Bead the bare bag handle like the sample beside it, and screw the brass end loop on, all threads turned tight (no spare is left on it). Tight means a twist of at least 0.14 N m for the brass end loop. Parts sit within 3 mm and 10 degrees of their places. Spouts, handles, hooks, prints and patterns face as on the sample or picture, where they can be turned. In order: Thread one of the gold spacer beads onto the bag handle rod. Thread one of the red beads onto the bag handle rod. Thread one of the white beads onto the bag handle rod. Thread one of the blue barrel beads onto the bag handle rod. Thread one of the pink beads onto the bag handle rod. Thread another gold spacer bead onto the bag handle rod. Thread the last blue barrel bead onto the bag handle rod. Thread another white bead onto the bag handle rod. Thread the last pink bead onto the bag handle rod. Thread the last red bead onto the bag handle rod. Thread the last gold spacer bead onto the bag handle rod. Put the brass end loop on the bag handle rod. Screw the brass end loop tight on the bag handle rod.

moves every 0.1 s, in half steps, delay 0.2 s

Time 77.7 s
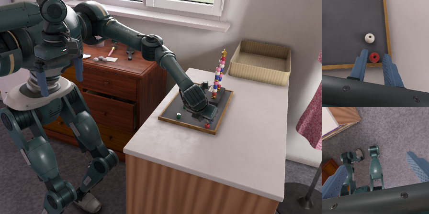C531 R438597438501600500443500418110e370555406 L557659493538577551580500440028e498598528

L507530507
L504528503
L502522500
L500512500
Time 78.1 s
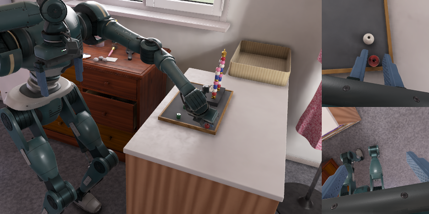C531 R438597438501600500443500418110e370555406 L559665495538577551580500440028e497602526

hold
hold
L500500500500500500472
hold
hold
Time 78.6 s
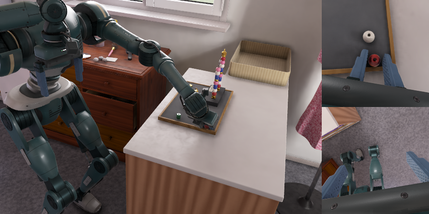C531 R438597438501600500443500418110e370555406 L559666495538577551580500440028e496603526

hold
hold
hold
L500480498
L500460500500502500500
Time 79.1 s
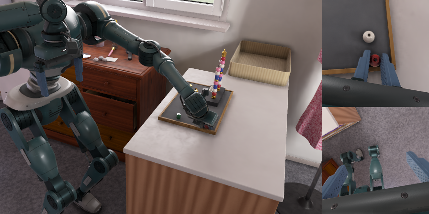C531 R438597438501600500443500418110e370555406 L559666495538577552580500440020e496603526

L502436502500508500500
L506424511500516500500
L513416532500522500500
L517418555500528500500
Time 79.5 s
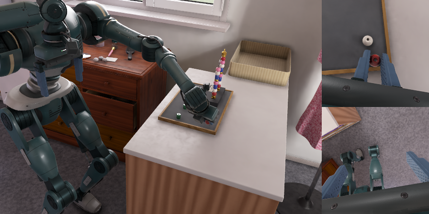C531 R438597438501600500443500418110e370555406 L559657495541577550578500437020e502595533

L521424572500530500500
L522428578500528500500
L521430580502528500500
L521428580502528500500
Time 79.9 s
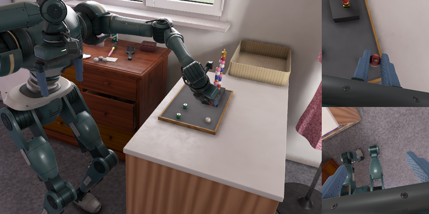C531 R438597438501600500443500418110e370555406 L563640507550577540563500423020e511582557

L521430580500528500500
L522430578500528500500
L522430578500530500500
L522434578500530500500
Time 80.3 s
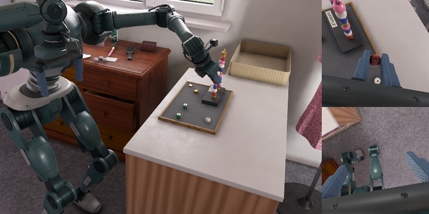C531 R438597438501600500443500418110e370555406 L567625524557577529546500411020e511575581

L520448578500526498500
L519466570502522498500
L515484555502518500500
L512496540500512500500
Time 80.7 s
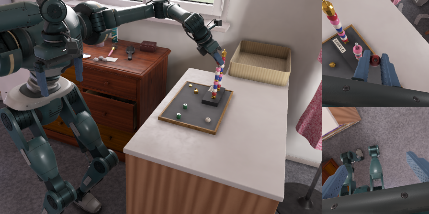C531 R438597438501600500443500418110e370555406 L571614538562577518529500404020e506574597

L505502521
hold
L500500500
hold
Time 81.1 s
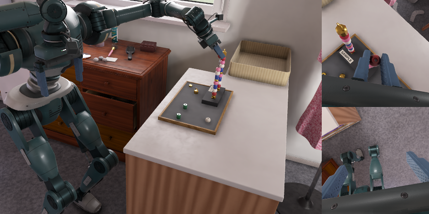C531 R438597438501600500443500418110e370555406 L574612547563576512520500402020e503575606

L502502500
L502508500
L502514500
L502516500
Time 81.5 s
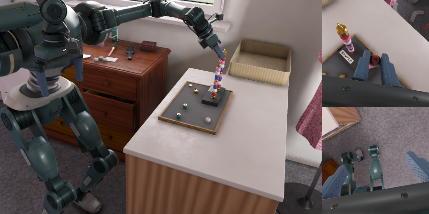C531 R438597438501600500443500418110e370555406 L574612547563576513520500402020e503575606

L502516500e500496498
L500522500
L500530500
L500536500
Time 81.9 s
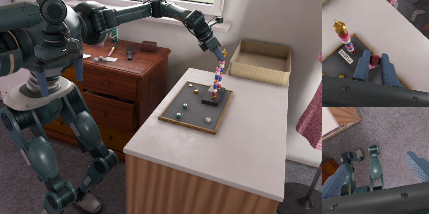C531 R438597438501600500443500418110e370555406 L574616547563576513520500402020e503576606

L500534500500500500513
L500520500
hold
hold
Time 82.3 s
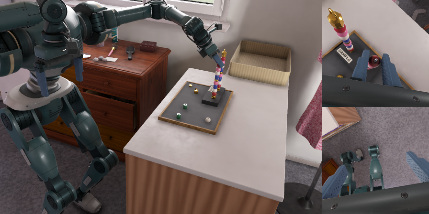C531 R438597438501600500443500418110e370555406 L574622548563576513520500402028e503577606

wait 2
L482496497
L466494495
L452496496
L449504504500500500496
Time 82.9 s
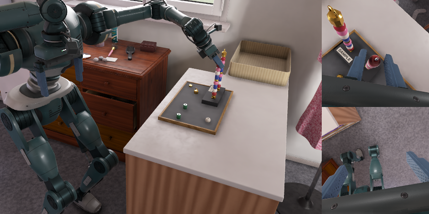C531 R438597438501600500443500418110e370555406 L573622547563577513520500402033e503578606

L456524523
L466544545
L470562560
L471568568
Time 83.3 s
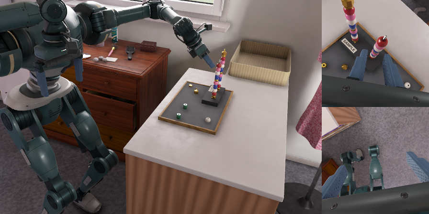C531 R438597437501600500443500418110e370555406 L562625550563576513520500402029e499580614

L470570570
L472570571
L472570571
L470570570
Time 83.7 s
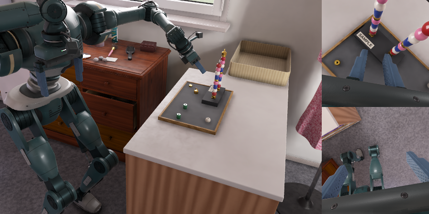C531 R438597438501600500443500418110e370555406 L557637562563576512520500402029e491585623

L473566567
L476558559
L481544545
L487530528
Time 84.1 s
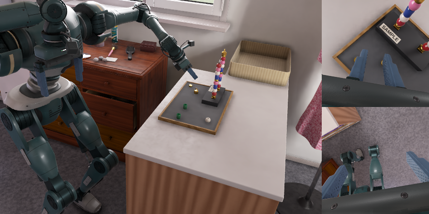C531 R438597438501600500443500418110e370555406 L551652577563576512519500402029e481589633

L494514513
hold
L500500500
hold
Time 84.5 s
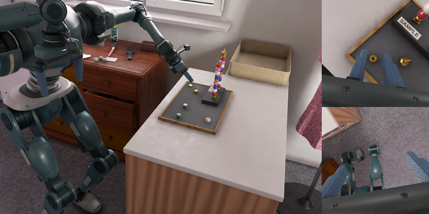C531 R438597438501600500443500418110e370555406 L548658584563577512519500402029e476590636

L502502500
L504510501
L506518499
L510528500
L510532500
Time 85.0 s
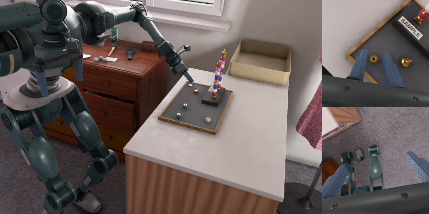C531 R438597438501600500443500418110e370555406 L548660584563577512519500402029e477590636

L506530501
L504520501
L502512500
hold
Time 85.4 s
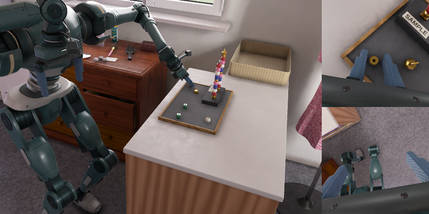C531 R438597438501600500443500418110e370555406 L550666584563577512519500402029e480590634

hold
L498502500500500500471
hold
hold
hold
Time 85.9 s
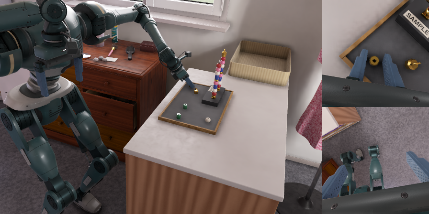C531 R438597438501600500443500418110e370555406 L550667585563576513520500402022e480590634

hold
hold
L500482498
L501460496
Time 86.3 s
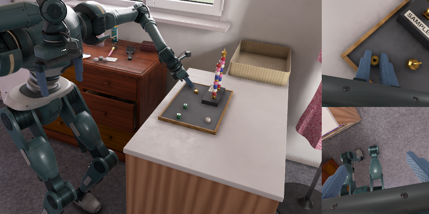C531 R438597438501600500443500418110e370555406 L550667584563576513520500402017e480590634

L503432496
L506418491
L518410475
L530410454
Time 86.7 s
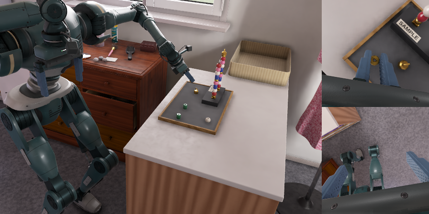C531 R438597438501600500443500418110e370555406 L550654583563577512519500402017e476590636

L538412441
L540414440
Re502500500 L540414440e557472450
L540414438
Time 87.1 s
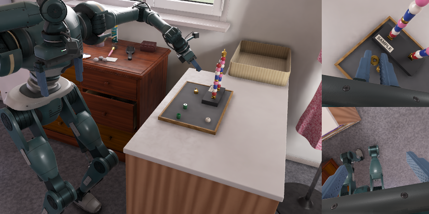C531 R438597438501600500443500418110e370555406 L558636572563577512520500402017e485588630

L543414436
L541422436
L540436438
L540454440
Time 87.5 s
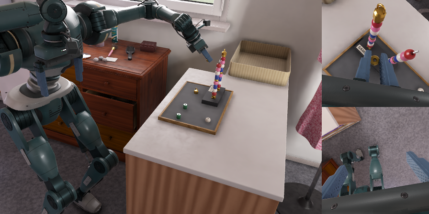C531 R438597438501600500443500418110e370555406 L567618559563577513520500402017e496580618

L532476451
L524492463
L513500482
L505502495
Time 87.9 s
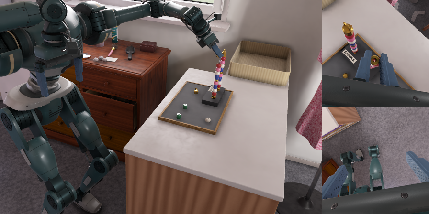C531 R438597438501600500443500418110e370555406 L573612548563576513520500402017e502576607

hold
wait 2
L500508500
L500514500
L500516500
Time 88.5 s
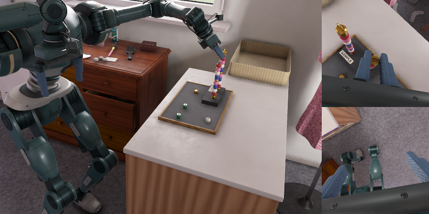C531 R438597438501600500443500418110e370555406 L574612547563576513520500402017e503576606

L500516500
L500518500
L500522500500500502512
hold
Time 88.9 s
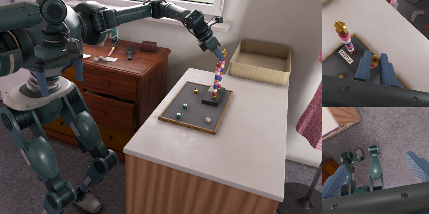C531 R438597438501600500443500418110e370555406 L574616547563576513520500402017e503577606

L500506500500500500500
hold
hold
hold
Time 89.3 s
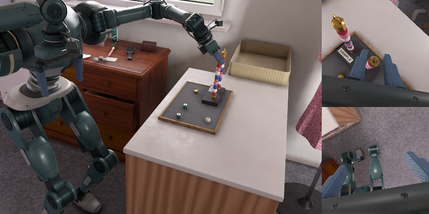C531 R438597438501600500443500418110e370555406 L574618548563577513520500402029e503577606

L480496497
L462492494
L454496495
L456504499497496504504
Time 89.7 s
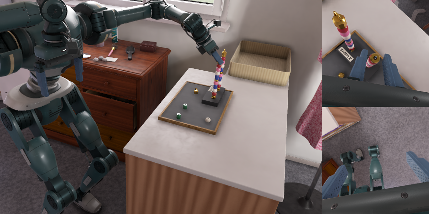C531 R438597438501600500443500418110e370555406 L570618547563577513520500402029e502577607

L467516505494490509500
L478524511494486513500
L487540520491482519500
L488550526486476522500
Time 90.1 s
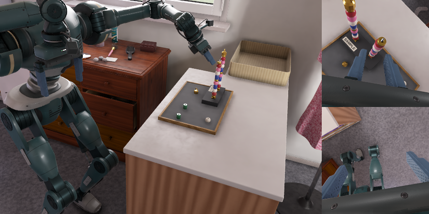C531 R438597438501600500443500418110e370555406 L563619547560579513524498403033e501578609

L487556528484474524500
L487556528484474524500e494510511
L487556528486474524500e494504509
L487558530486474524500
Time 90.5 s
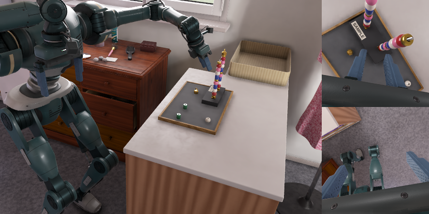C531 R438597438501600500443500418110e370555406 L560631553542590514543494410033e501581611

L487556528484474524500
L485556528484474524500
L486554526484474524500
L486554526486474524500
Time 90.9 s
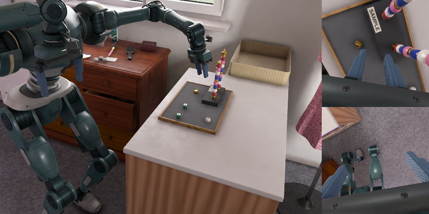C531 R438597438501600500443500418110e370555406 L558642559525596511559494419033e500582613

L488552524486474522500
L488548522487476520500
L491536517489482516500
L494524511494488511500
